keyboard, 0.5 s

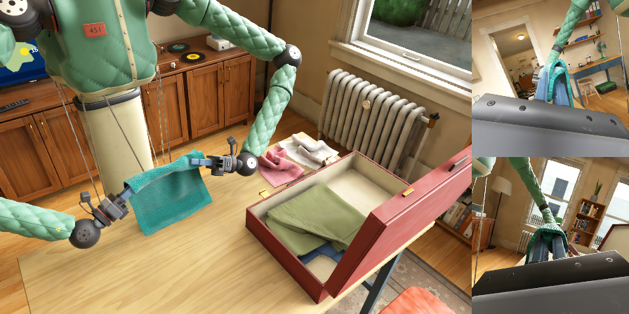R -301 741 783, 65 -34 68, 48 -51 -71, 8. L -140 743 891, -88 -34 -34, -47 52 71, 10. Base. Camera 939, 0 63 78, 100 -1 0

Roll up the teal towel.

R> d1 r2 s2 i6 j4 x1 L> d1 r3 s1 i6 j4 x2
